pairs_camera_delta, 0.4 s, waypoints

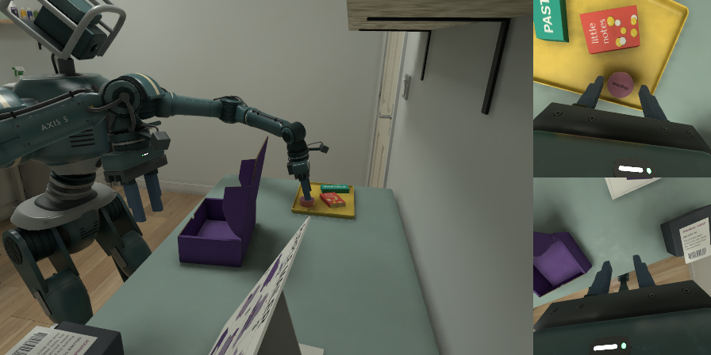R -221 61 677, 14 95 28, -39 31 -87, 38. L 138 50 1214, 25 91 32, -12 36 -93, 62. Base. Camera 523, 2 -94 -35

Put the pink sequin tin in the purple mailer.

R: position x=+0 y=+0 z=+0 | L: position x=-1 y=+27 z=+11 rotation rx=+0.0 ry=+0.0 rz=-0.1 grip=+8 | base forward=+0 left=+0 turn_left=+0.0
